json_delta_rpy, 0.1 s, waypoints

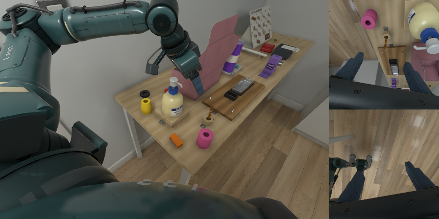R 388 -341 228, -1 0 -100, 28 -96 0, 84. L 448 191 278, 38 -26 -89, 57 82 0, 82. Base. Head 35 46. Camera 95 47 534, 57 40 -72, 58 -81 0

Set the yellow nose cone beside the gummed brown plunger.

{"right": {"position": {"x": -0.3, "y": -0.4, "z": 0.2}, "rotation": {"roll": -0.3, "pitch": -0.1, "yaw": 0.4}}, "left": {"position": {"x": -27.3, "y": 99.6, "z": 3.1}, "rotation": {"roll": 5.4, "pitch": 7.5, "yaw": -10.9}}, "base": {"forward": 0.5, "left": -0.7, "turn_left": 0.0}, "head": {"pan": -0.1, "tilt": 0.0}}
